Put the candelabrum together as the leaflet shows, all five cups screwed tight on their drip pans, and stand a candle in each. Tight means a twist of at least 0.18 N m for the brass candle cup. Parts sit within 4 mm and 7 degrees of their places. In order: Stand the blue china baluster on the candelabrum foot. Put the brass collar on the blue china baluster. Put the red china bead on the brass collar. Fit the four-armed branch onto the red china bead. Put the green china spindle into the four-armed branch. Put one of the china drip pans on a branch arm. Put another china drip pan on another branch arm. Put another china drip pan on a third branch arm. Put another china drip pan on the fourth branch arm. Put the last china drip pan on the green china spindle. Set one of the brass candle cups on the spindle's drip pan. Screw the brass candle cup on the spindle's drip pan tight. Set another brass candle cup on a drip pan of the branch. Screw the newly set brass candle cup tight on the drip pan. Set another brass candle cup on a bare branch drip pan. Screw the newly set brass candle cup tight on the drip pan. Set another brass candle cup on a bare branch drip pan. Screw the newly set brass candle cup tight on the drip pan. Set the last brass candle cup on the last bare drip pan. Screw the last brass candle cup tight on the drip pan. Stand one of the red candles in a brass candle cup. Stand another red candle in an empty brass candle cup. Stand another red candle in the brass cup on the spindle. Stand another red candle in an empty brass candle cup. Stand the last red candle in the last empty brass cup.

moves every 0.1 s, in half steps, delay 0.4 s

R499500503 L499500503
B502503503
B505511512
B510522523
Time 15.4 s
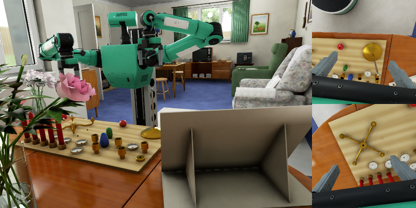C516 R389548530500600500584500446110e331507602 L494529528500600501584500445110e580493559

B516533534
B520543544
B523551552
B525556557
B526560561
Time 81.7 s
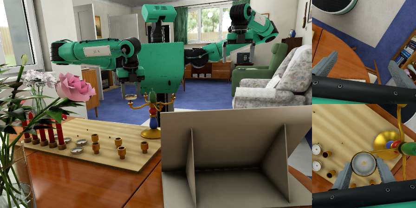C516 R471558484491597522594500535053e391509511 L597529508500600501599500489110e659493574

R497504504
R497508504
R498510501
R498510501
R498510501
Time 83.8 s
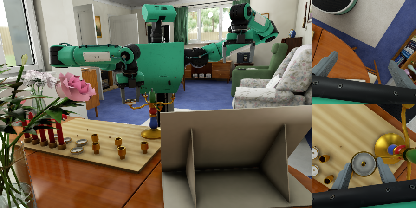C516 R471564486491597523594500535065e390512511 L597529507500600501599500489110e659493574

R492480502497504499500e495478507
R481458499497512499500
R456448494495528498500
R433456489492542498500
R415478485490552499500
R410506485490556499500
R415538487489554501500e438514554
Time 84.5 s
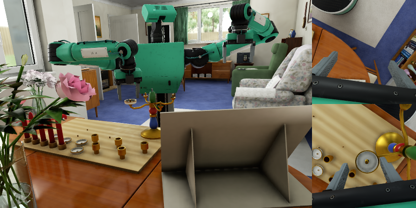C516 R468558485493597522596500529068e388509512 L597529507500600501599500489110e659493573

R423558487490548503500e447518549
R430568488492544502500e454524545
R432572487492542502500e459528542
R432572487491542505500
R433574489491542505500
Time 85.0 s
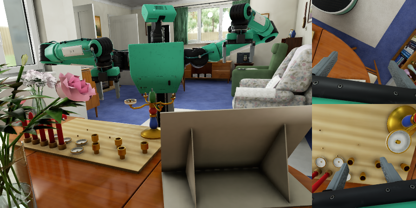C516 R447559481502599514598500483068e371509526 L597528508500600501599500489110e660493573

R433574489493542504500
R433572489493542504500
R433570489494542506500
R435568490494540506500e484516525
R448556492494532506500
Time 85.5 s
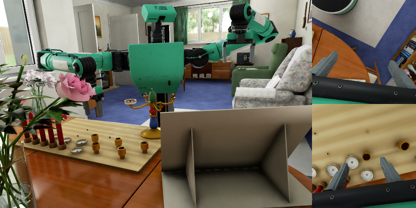C516 R431576478504600506586500449068e360517537 L597529507500600501599500489110e659493574

R463540495496524505500
R481522499
hold
hold
hold
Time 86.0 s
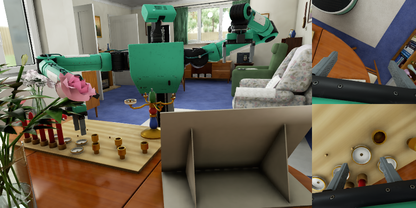C516 R413594474500600500561500421068e355523545 L597528507500600501599500489110e660493573

hold
hold
R501500502
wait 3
R501516502500502500500
R500530504
R501540506
R501540506
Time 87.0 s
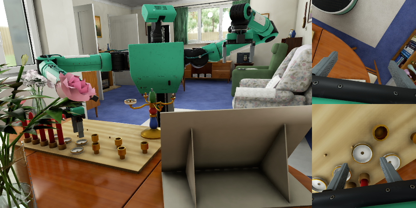C516 R412596474500600500559500419068e354524546 L597529507500600501599500489110e660493573

R503538505
R503530505
R502518504
hold
hold
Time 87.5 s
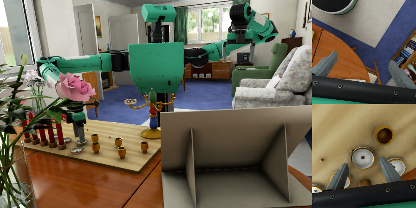C516 R412603475500600500558500419068e355527545 L597529507500600501599500489110e660493573

hold
R498500501500500500473
hold
hold
R501502502
R504488503
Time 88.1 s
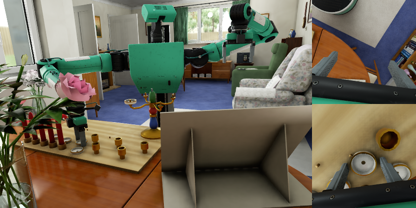C516 R413607475500600500558500419068e355529545 L597529507500600501599500489110e660493573

R506464503
R519438506e500468500 Le497492499
R535420511e503462494
R552414513e513460482
R566418517
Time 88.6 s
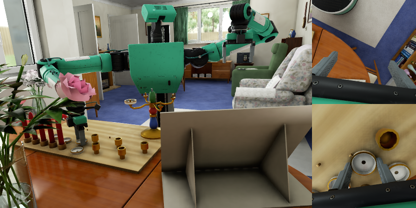C516 R413605475500600500558500419052e355529545 L597529507500600501599500489110e660493573

R574424519502500499500
R576422518
R574426519
R574426519
R576424518e536452462
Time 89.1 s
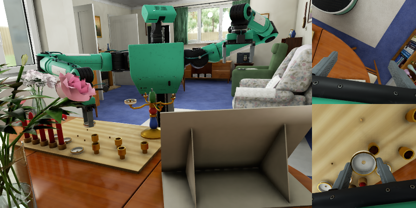C516 R425584478499600500558500419052e357521542 L597529507500600501599500489110e659494573

R574426519e541450462
R577428520e545452462
R582434522e551458459
R588440523e559456457
R593454525e565456456
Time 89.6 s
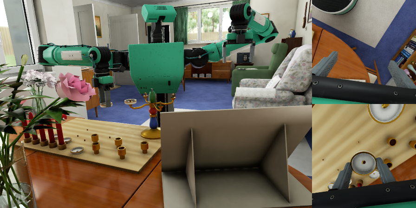C516 R445563483500600500558500419052e365511533 L597528507500600501599500489110e659494573

R597464525499500498500
R599468524
R600470525
R600474525
R600488525e588468466
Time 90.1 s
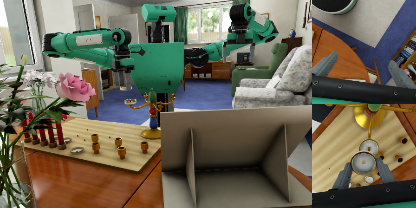C516 R468548488499600500558501419052e379499522 L597529507500600501599500489110e659493573

R600508525
R591536526
R578562522
R559570516
R540560510
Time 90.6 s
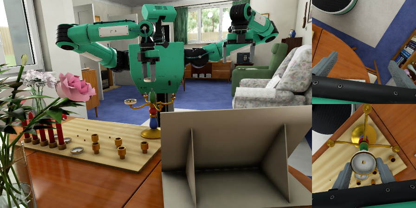C516 R495542495500600500558500419052e401491511 L597529507500600501599500489110e660493573

R523540508
hold
hold
hold
hold
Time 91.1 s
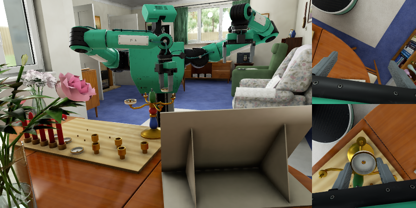C516 R512556499500600500558500419052e418495503 L597529507500600501599500489110e659493573

hold
R496502502
hold
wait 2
R514504513
R528506522
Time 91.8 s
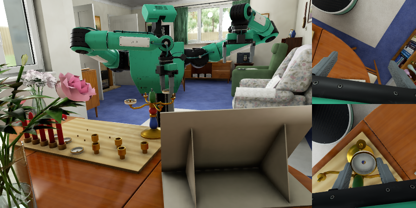C516 R513557499500600500558500419052e419496503 L597529507500600501599500489110e659493573

R531510524
R525512521
R512510514
R503504505
hold
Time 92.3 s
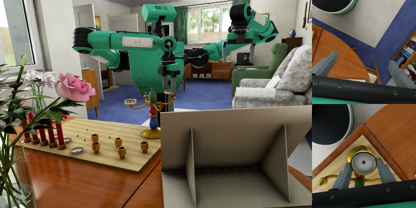C516 R515558501500600500558500419052e422496502 L597529507500600501599500489110e659493573

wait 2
R499504503
R499508503
R499512503
R498512501
R496512502
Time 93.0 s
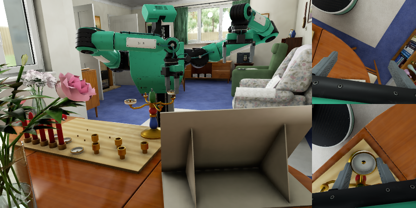C516 R519559503500600500558500419052e426497501 L597529507500600501599500489110e659493573

R497510504
R499510503
R498512501
R498512501
R497510504
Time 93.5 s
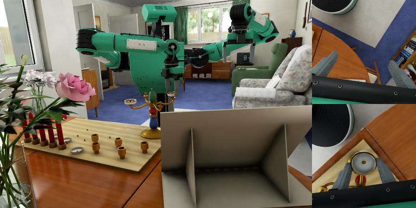C516 R519562503500600500558500419052e426498501 L597529507500600501599500489110e659493573

R497506504e504492503
hold
hold
hold
R498502501500498500516
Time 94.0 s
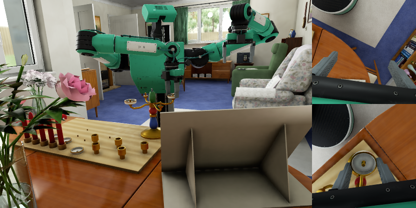C516 R519564503500600500558500419052e426499500 L597529507500600501599500489110e659493573

hold
R499502503500500500500
hold
hold
hold
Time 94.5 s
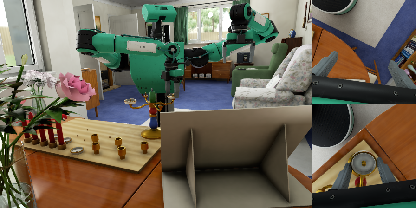C516 R519565504500600500559500419065e426498501 L597529507500600501599500489110e659493573

R489478497
R476456490
R452442478
R429442470
R415448464
R409458463
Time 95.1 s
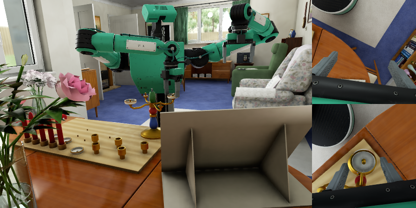C516 R518562503500600500559500419068e426498501 L597529507500600501599500489110e659493573

R407480459
R405502458e421508531
R402516457
R401518456498500501500
R402520457
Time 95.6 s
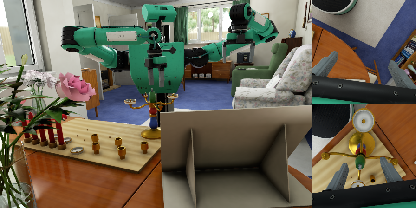C516 R500549495500600500558500419068e408494507 L597529507500600501599500489110e659493573

R403524459
R408536461
R413548461e449526532
R417560463
R417562465
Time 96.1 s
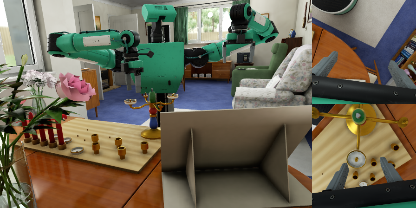C516 R475551483500600500559500419068e387499515 L597529507500600501599501489110e660493573

R418566467
R420566466
R420566466
R422564465e478524519
R420564466
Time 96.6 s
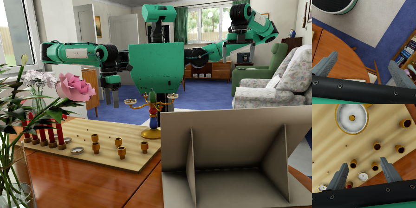C516 R451566472500600500559500419068e374509523 L597529507500600501599501489110e660494573

R420566466
R420566466
R423562467
R438550474
R456536481
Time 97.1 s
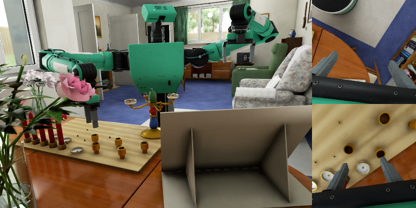C516 R432581463500600500559500419068e367517529 L597529507500600501599500489110e660494573

R477518492
hold
hold
hold
hold
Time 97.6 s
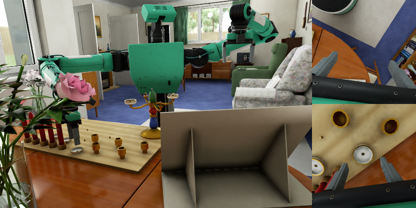C516 R414596454500600500559500419068e364525532 L597529507500600501599500489110e660494573

R498502501
R501514502
R502536504e507506492
R502550504e507510492
R502550504
R503538505
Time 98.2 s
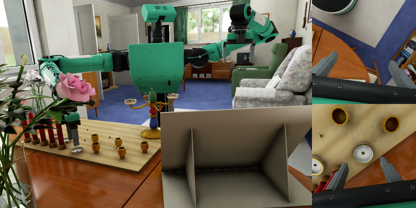C516 R414596454500600500559500419068e364525532 L597529507500600501599500489110e660494573

R503520505
hold
hold
hold
R500500500500500500472
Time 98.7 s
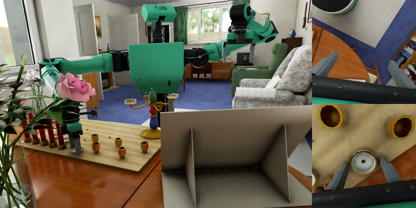C516 R414606455500600500559500419068e365529531 L597529507500600501599500489110e660494573

hold
hold
hold
R501488502
R506468503501500502500
R522444504
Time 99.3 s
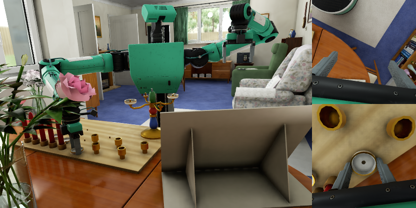C516 R415607455500600500559500419053e365529531 L597529507500600501599500489110e660494573

R544426506
R562426510e519458481
R579436512
R591446512
R593454511
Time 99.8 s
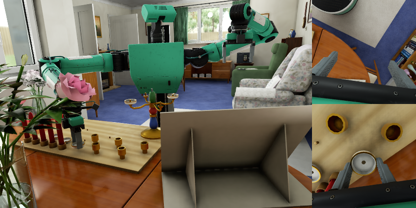C516 R417600455499600500559500419052e365527530 L597529507500600501599500489110e660494573

R593458513
R596460514e549472460
R598460513e553470460
R597460511e556472461
R595460512499502498500e559478461
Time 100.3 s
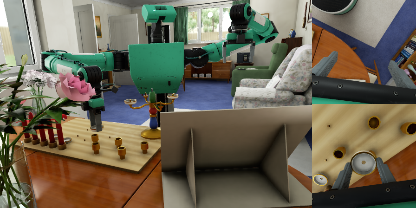C516 R437584458499600500559501419052e372519523 L597529507500600501599500489110e659494573

R593458513e561472465
R594458515
R595458512
R595460512
R593460511
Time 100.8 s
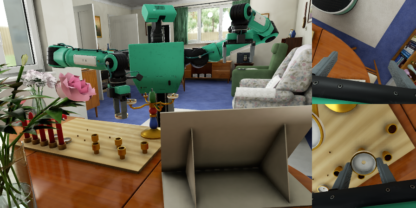C516 R465572461499600500558500418052e386512513 L597529507500600501599500489110e660493573

R580464514e568472479
R560472511e556474486
R536484508
R515494503
hold
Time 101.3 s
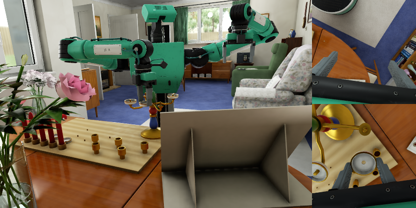C516 R491561464499600500558501418052e404506505 L597529507500600501599500489110e660493573

hold
R497500504
R505502509
R518504520
R525508525500498500500
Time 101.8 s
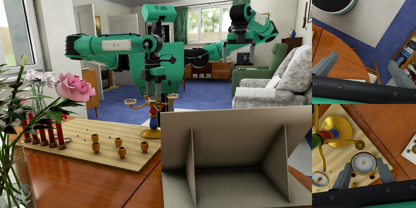C516 R497557465500600500558500418052e412503503 L597529507500600501599500489110e659493573

R525512525
R517510518
R507506510
hold
hold
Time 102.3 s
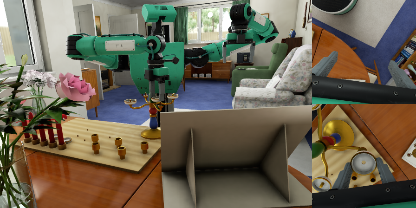C516 R501558468499600500558500419052e414503502 L597529507500600501599500489110e659493573

hold
R499502503
R499506503
R496510502
R496512502
R498512501
R499512503
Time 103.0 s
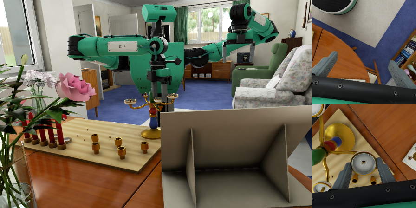C516 R503559470500600500559500419052e415504501 L597529507500600501599500489110e659493573

R499510503
R499510503
R498510501
R496510502
R496508502
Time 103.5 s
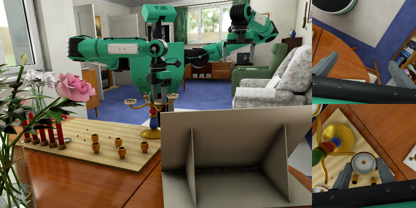C516 R503562470500600500559500419052e415505501 L597529507500600501599500489110e659493573

hold
R499502503
hold
hold
R499502503500500500516
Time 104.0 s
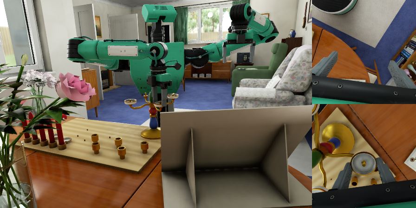C516 R503564470500600500559500419052e415507501 L597529507500600501599500489110e659493573

hold
hold
R498500501
hold
hold
R488476504499498498500
